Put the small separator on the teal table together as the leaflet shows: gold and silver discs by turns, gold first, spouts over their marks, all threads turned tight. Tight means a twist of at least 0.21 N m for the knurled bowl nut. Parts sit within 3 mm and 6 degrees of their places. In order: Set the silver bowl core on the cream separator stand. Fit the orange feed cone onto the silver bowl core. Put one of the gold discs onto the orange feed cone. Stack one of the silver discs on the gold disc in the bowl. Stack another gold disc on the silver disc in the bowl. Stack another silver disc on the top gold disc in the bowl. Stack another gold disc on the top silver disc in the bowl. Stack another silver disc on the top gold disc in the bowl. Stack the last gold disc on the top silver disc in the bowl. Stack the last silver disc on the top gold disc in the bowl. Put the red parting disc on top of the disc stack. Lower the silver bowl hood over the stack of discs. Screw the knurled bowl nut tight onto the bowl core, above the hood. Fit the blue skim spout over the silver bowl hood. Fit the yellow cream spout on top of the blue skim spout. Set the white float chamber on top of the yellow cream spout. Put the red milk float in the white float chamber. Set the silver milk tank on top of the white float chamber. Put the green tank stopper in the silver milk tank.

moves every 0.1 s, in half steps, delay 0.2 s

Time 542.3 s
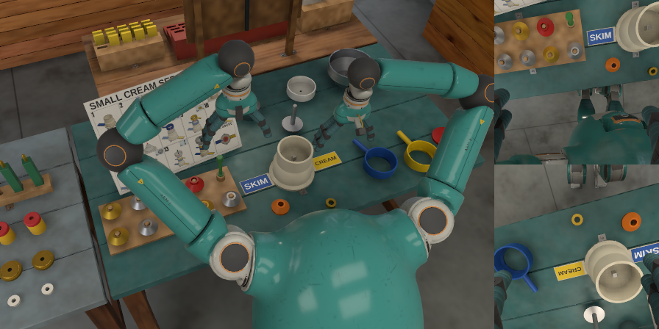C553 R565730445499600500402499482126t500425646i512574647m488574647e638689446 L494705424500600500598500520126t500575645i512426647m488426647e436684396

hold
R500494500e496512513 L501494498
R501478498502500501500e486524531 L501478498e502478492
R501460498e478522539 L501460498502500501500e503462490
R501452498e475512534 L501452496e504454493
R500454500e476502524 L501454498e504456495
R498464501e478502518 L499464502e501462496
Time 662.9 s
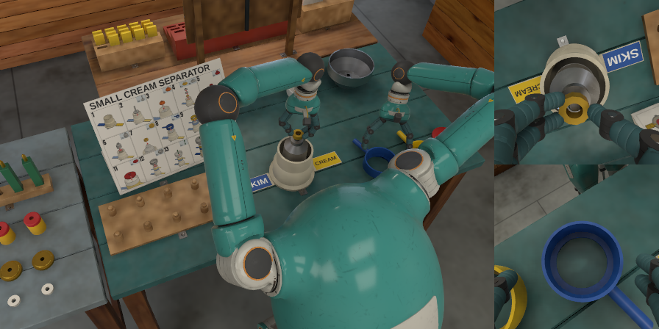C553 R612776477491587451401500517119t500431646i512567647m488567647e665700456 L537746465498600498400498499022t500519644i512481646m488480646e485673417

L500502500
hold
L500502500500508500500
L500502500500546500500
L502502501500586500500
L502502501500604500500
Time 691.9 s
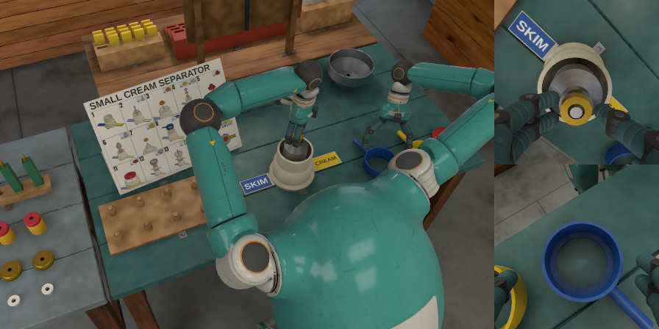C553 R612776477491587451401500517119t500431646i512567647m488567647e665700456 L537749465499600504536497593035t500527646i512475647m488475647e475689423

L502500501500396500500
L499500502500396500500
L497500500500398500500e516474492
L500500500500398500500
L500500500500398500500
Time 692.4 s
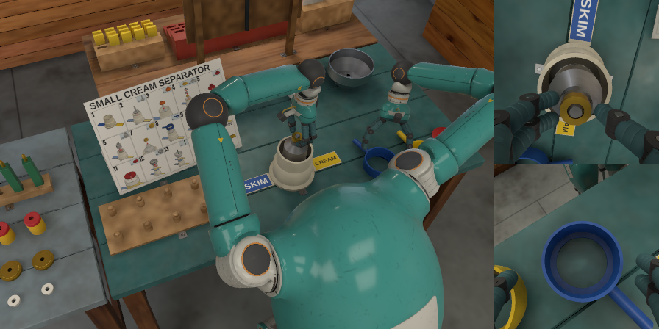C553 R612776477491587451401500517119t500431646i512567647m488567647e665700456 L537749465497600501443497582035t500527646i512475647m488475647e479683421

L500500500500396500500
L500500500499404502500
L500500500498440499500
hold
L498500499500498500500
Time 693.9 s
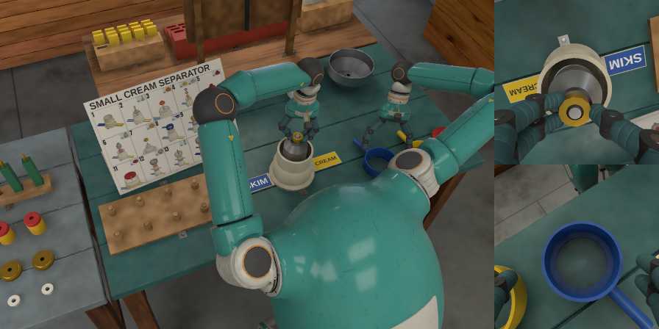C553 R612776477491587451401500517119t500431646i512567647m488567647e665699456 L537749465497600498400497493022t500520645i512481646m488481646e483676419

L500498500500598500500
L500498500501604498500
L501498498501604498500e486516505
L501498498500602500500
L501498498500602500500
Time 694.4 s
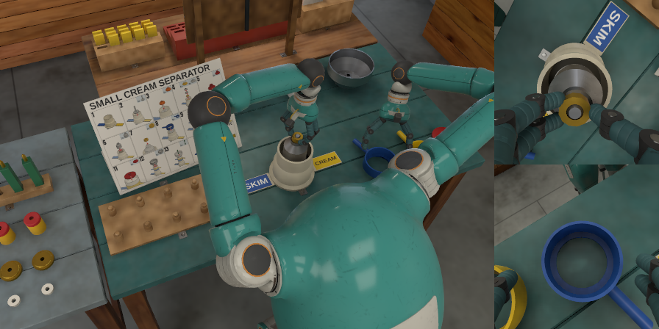C553 R612776477491587451401500517119t500431646i512567647m488567647e665699456 L537750465497600500425498566022t500520645i512481646m488481646e480681421

L500498500500602500500
L500498500503604500500
L501498498503604500500
L501498498500602500500
L500498500500602500500
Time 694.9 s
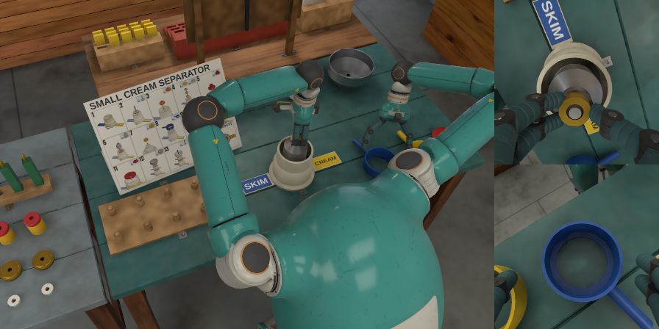C553 R612776477491587451401500517119t500431646i512567647m488567647e665700456 L537750465499600503512497599022t500520645i512481646m488481646e476687422

L500498500501604498500e492516504
L498498499501604498500
L498498499501602498500
L500498500503602500500
L500498500502602501500
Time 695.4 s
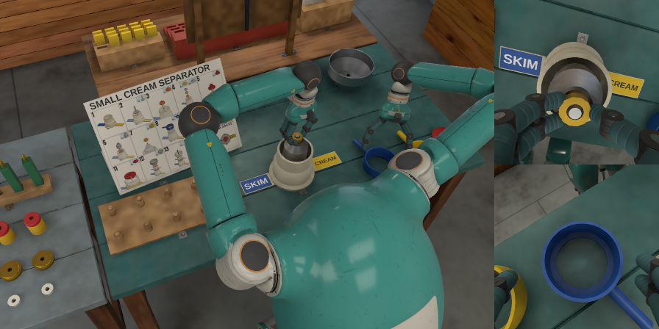C553 R612776477491587451401500517119t500431646i512567647m488567647e665700456 L537750465502600503589497546022t500520645i512481646m488481646e474693424

L500496500500604500500
L500496500501604498500
L498496499501602498500
L498498499501602498500e500508503
L500498500500604500500
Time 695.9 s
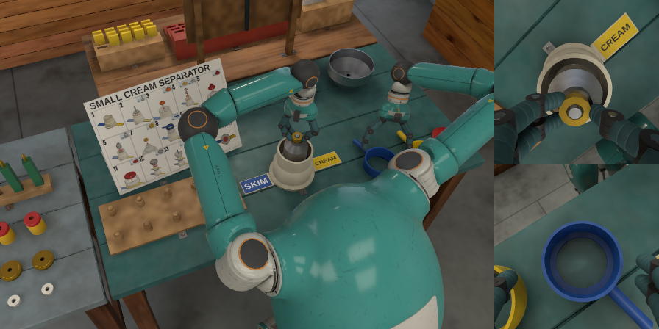C553 R612776477491587451401500517119t500431646i512567647m488567647e665700456 L537750465503600501589498454022t500520645i512481646m488481646e473699426

L500496500500604500500
L500496500501596498500
L500496500500560497500
L500498500500522500500
hold
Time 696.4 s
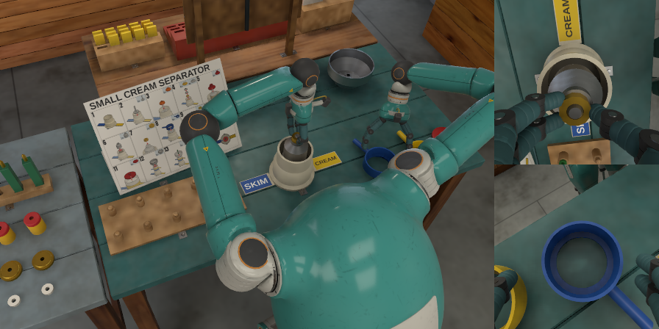C553 R612776477491587451401500517119t500431646i512567647m488567647e665700456 L537750465502600498518498402022t500520645i512480647m488481646e473703427

hold
hold
L500496500
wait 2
L500494500498510499500
L500494500498520499500
L500496500500524500500
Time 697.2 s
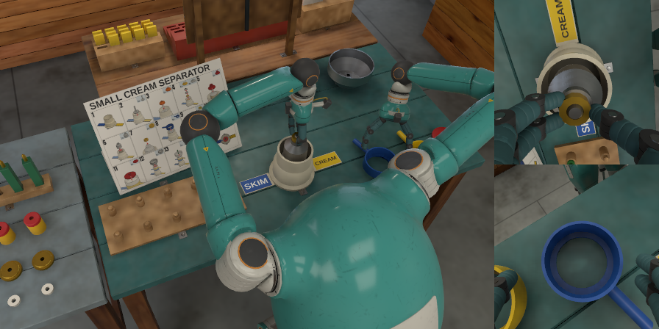C553 R612776477491587451401500517119t500431646i512567647m488567647e665700456 L537750465502600498515498401022t500520645i512481647m488481646e473703427

L502496501500524500500
L502496501500524500500
L502496501500524500500
L500500500500498500500
hold
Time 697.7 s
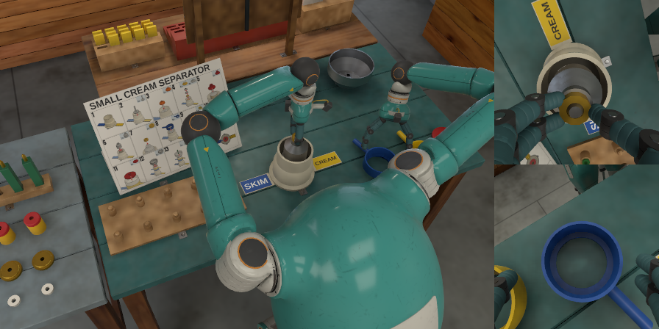C553 R612776477491587451401500517119t500431646i512567647m488567647e665700456 L537750465501600497495497400022t500520645i512480647m488481646e474704427

hold
hold
hold
L500500500500490500500
L500500500500480500500
L500500500500478500500
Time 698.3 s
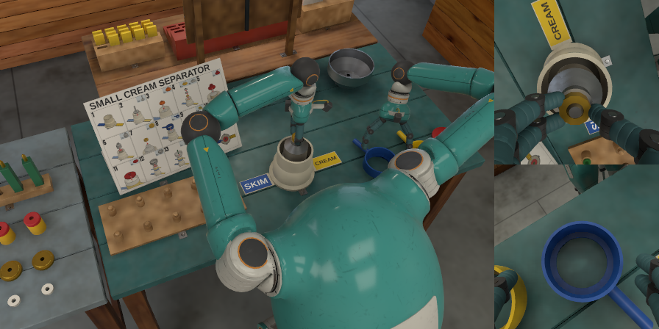C553 R612776477491587451401500517119t500431646i512567647m488567647e665700456 L537750465501600497496497400021t500520645i512480647m488482646e474704427

L500500500497480500500
L500500500497488500500
L500500500500496500500
hold
hold
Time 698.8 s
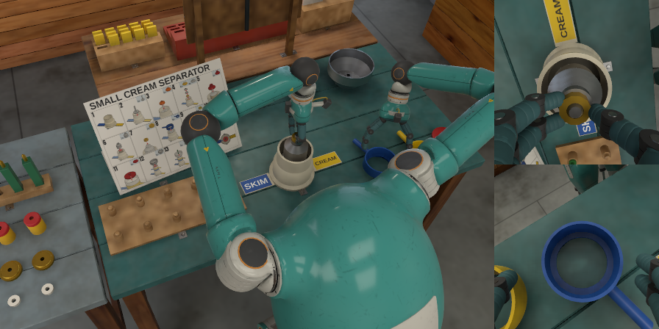C553 R612776477491587451401500517119t500431646i512567647m488567647e665700456 L537750465502600497513497401022t500520645i512480647m488482646e474703427

hold
hold
L500502500
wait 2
R491532489 L500500500t500488496i500511497m500509498
R485562477500498500500 Lt500500501i500501500m500501500
R489556477 L500498500t500501500i500499500m500499500
R495534484 L500494500t500502500i500497500m500497500
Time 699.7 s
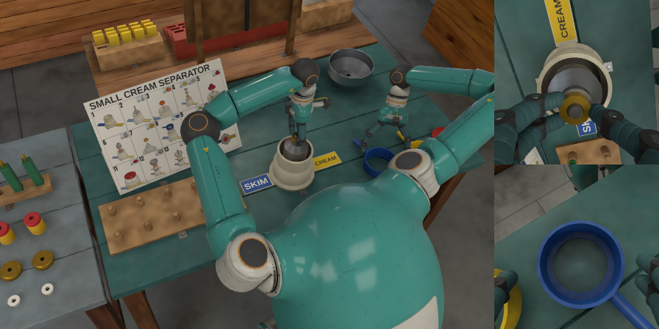C553 R610781475492587451401500517119t500431646i512567647m488567647e665700457 L537750465502600498513498401022t500520645i512480647m488482646e474703427

R499514492 L500472500t500503499i500496500m500496500
R501504496 L493452500t500503499
L460456493502498494500i500497500m500497500
L422474488503496490500t500502500m500498500
L399490483502498487500m500498500
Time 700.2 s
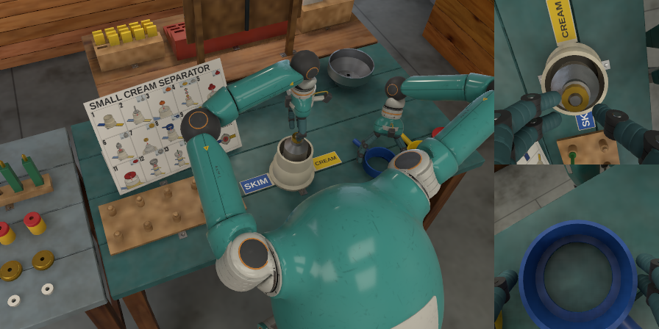C553 R610788472492587451401500516119t500431646i512567647m488567647e664702459 L536743465502600498513498401031t500525645i512476647m488477646e474701426

L394498482502498487500
L396502484501498488500i500500499
L396502484503498490500m500499500e418518436
L394500482504498488500e423516429
L394500482502498487500e433518429
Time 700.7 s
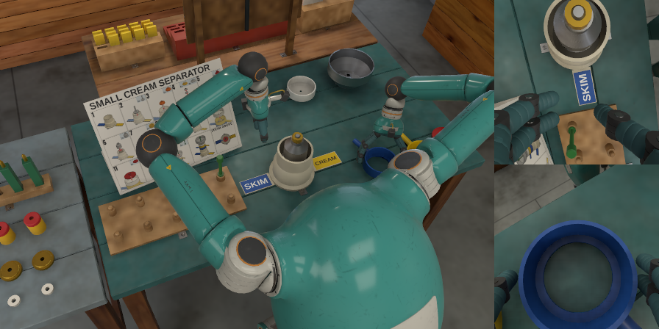C553 R609788472492587451401500516119t500431646i512567647m488567647e664702459 L511741461514599501515498401034t500526645i512475647m488475646e450705414

L394500482501496488500e440520427
L403502484503496490500e452514433
L440502491
L480500498
hold
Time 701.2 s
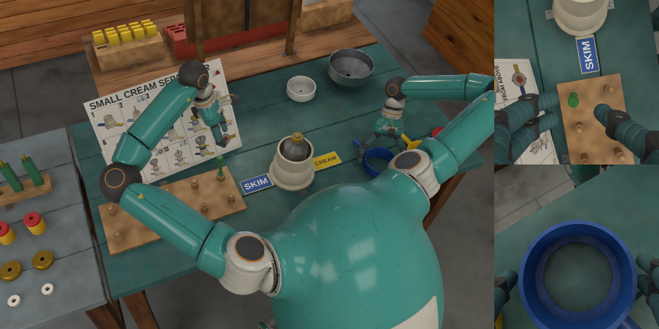C553 R609788472492587451401500516119t500431646i512567647m488567647e664702459 L483741456525597504518500402034t500526645i512475646m488475646e431709394

L502500501
Rt500505500i500497500m500497500
Rt500513500i500489500m500489500
Ri500489500
Rt500508499i500490499m500490499
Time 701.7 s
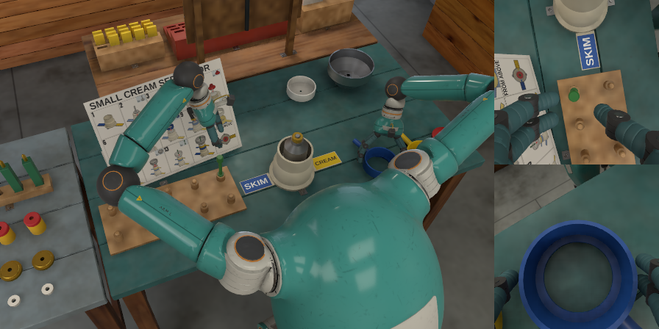C553 R609788472492587451401500516114t500434646i512565647m488565647e664702459 L480741455525597504518500402034t500526645i512475646m488475646e430710392

Rt500499500i500501500m500501500
Rt500499501i500498500m500499500
Rt500506502i500494501m500495501
Rt500514502i500486501m500487501
R500496500t500513501
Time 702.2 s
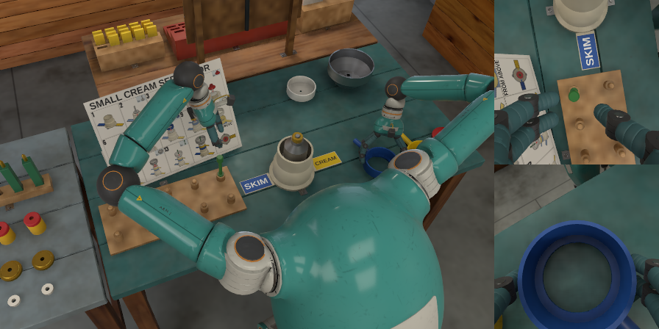C553 R609788472492587451401500516101t500440646i512558647m488558647e664702459 L480741455525597504518500402034t500526645i512475646m488475646e430710392

R497474500500494500500t500514500i500487500m500488500
R493448500500488500500
R474436498500478500500
R452436498500470500500i500489501
R442438495500466500500
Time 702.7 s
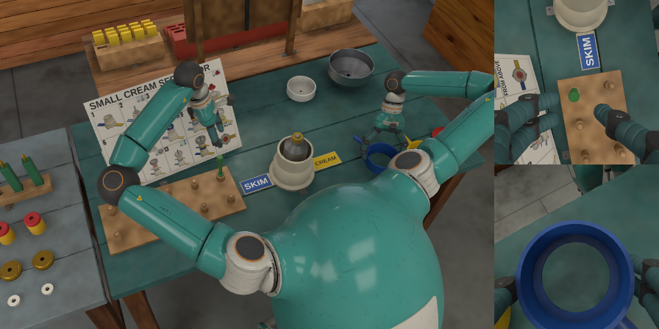C553 R608780472495587451400500510097t500441646i512554647m488555647e664701458 L481741455525597504518500402034t500526645i512475646m488475646e430710392

R440438494500464500500
R440436494498464499500
R442438495498466499500
R442438495500466500500e438502551
R440436494499464502500
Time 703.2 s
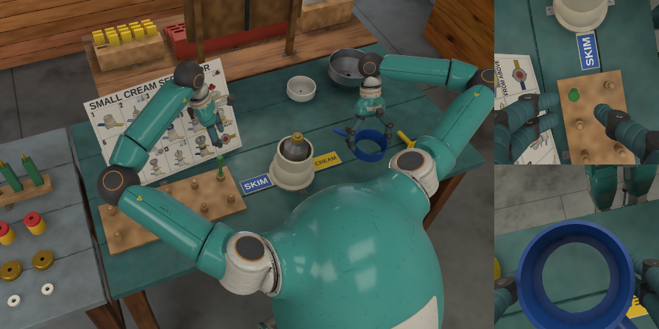C553 R593763471512587452403500477097t500441646i512555647m488555647e656704469 L481741455525597504518500402034t500526645i512475646m488475646e430710392

R440438494500464500500
R440438494500464500500
R440438494500466500500
R440438494498466499500e416472528
R439442493498466499500e413446514
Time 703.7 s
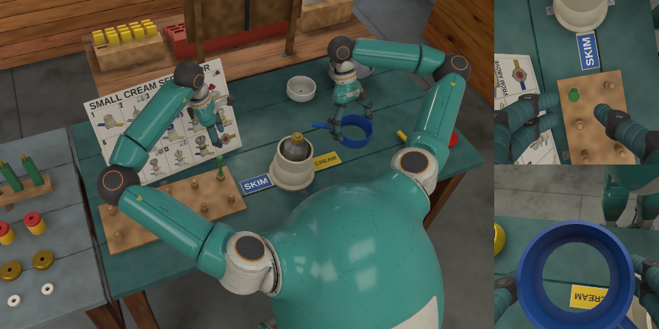C553 R577745469527587459416500446097t500441646i512555647m488555647e636704482 L480741455525597504518500402034t500526645i512475646m488475646e430710392

R433448491500466500500e413430501
R425462490500464500500e408440497
R420478491500464500500e403452494
R418502490500466500500e403464491
R420518491499466502500e406472486
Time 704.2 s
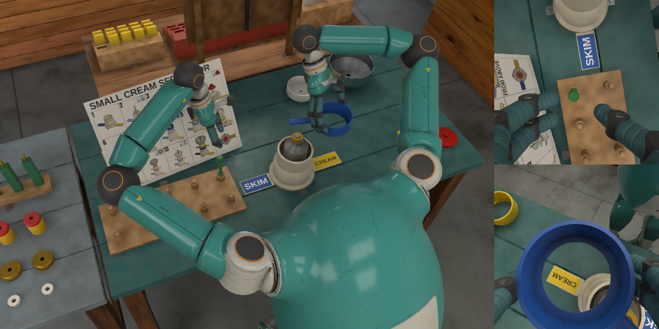C553 R558732467540586469439500421097t500441646i512555647m488555647e612691485 L481741455525597504518500402034t500526645i512475646m488475646e430710392

R421530490499464502500e408470477
R430536491502468501500e418480477
R458524497502480501500e452494488
hold
R500502500
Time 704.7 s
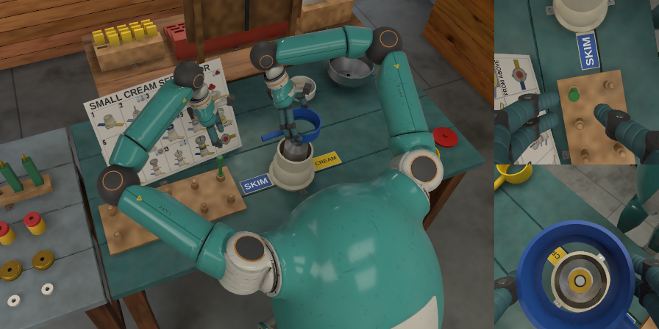C553 R538738465548586483466500406097t500441646i512555647m488555647e586683481 L480741455525597504518500402034t500526645i512475646m488475646e430710392

hold
R500504500 Lt500498500i500502500m500502500
R500528500500502503500 Lt500497500m500503500
R500554497 Lt500498500m500502500
R500562497500500503500 L500500500t500496499i500503499m500503499
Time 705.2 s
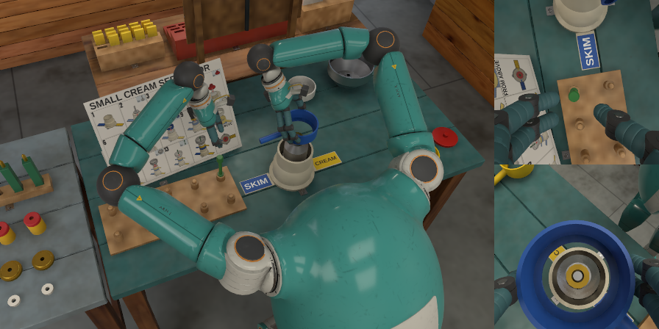C553 R537739465547587483467500406097t500441646i512555647m488555647e584683481 L480741455525597504518500402033t500525645i512475646m488475646e430710392

R498558499e495518506 Lt500501500i500501500m500501500
R498548499502500501500e496514505
R498540499 Lt500502501m500499501
R500532500
R500526500
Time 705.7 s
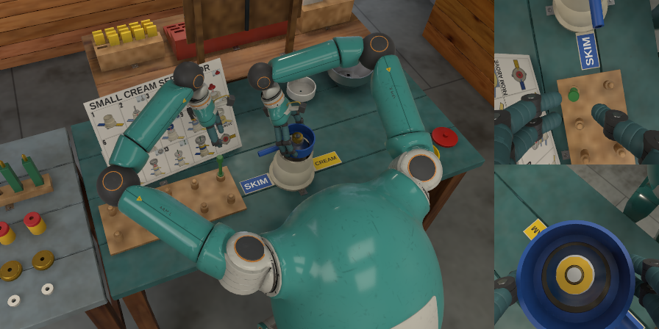C553 R537754465546588484466500406097t500441646i512555647m488555647e583689483 L480741455525597504518500402029t500524645i512477646m488478646e430710392

R501514498
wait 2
Rt500511501i500492500m500492500
R499498502t500504500i500497500m500497500
R499496502t500499500i500501500m500501500
R500492500t500498500i500502500m500502500
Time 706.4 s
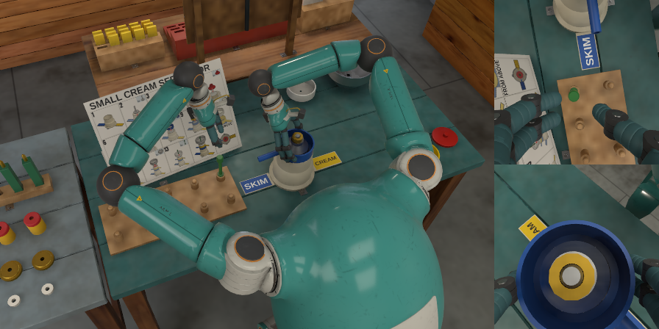C553 R537759465545588484466500406097t500441646i512555647m488555647e582692484 L480741455525597504518500402030t500524646i512477646m488477647e430710392

R500472500t500497500i500503500m500503500
R503448500t500496500i500504500m500504500
R510428503500504500500t500492500i500510500m500510500e521462488
R526424504500506500500t500494500e537460490
R557460510500508500500t500497500e563480501
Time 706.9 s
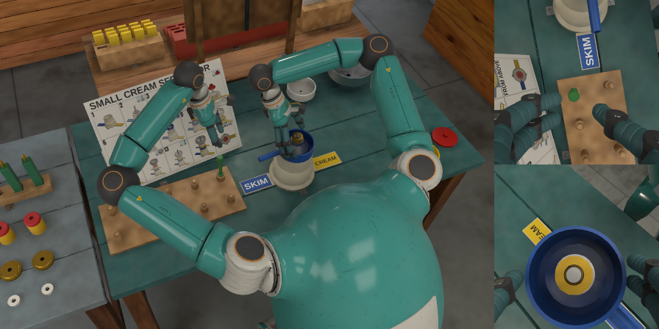C553 R537753465545588484466500406104t500437645i512558647m488558646e584689484 L480741455525597504518500402030t500524646i512477646m488477647e430710392

R587504516500510497500e589500510
R600528518500510497500e598514512
R600534518498508499500e600518506
R599536517498508499500e600520498
R599536517498510499500e600522491
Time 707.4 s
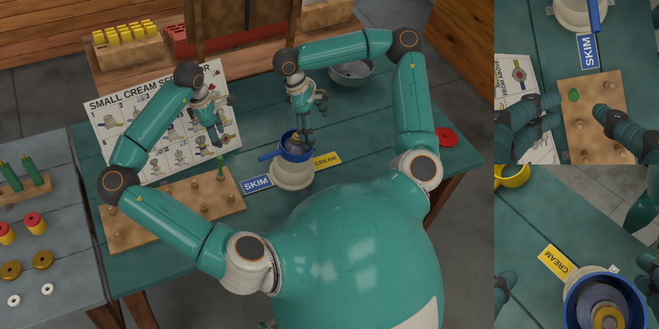C553 R555746468544588481459500409118t500431645i512567647m488567646e602685484 L480741455525597504518500402030t500524646i512477646m488477647e430710392

R599534517500510500500
R600536518501508498500
R599536517500508497500
R599534517498508499500
R599534517500508500500
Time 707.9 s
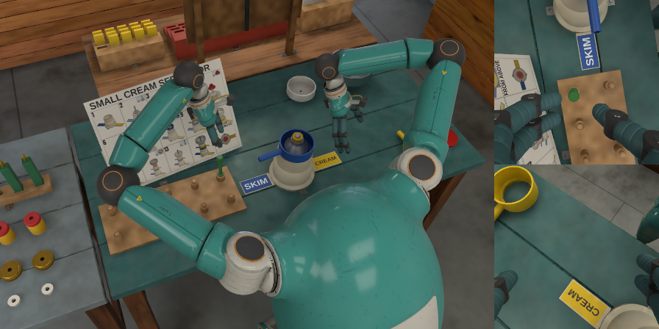C553 R582756473542587476451500413118t500431645i512567647m488567646e630692481 L480741455525597504518500402030t500524646i512477646m488477647e430710392

R599534517501510498500
R599536517501510498500
R599536517500508500500
R599536517500508500500
R597534519500508497500
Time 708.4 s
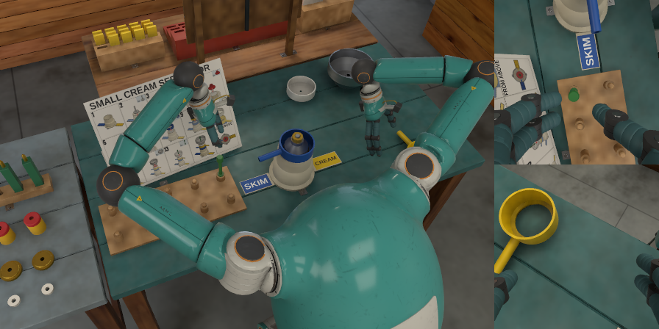C553 R609766477540587472444500417118t500431645i512567647m488567646e654699468 L480741455525597504518500402030t500524646i512477646m488477647e430710392

R597534519500508497500
R591532517500508500500
R557520510
R519506504
R499500502501500498500
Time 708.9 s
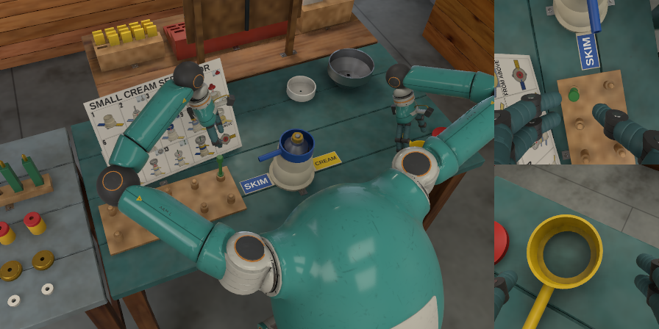C553 R636775482538587468437499422118t500431645i512567647m488567646e667702454 L480741455525597504518500402030t500524646i512477646m488477647e430710392

R497500500
hold
R501506498
R513534492e506508495
R525560483
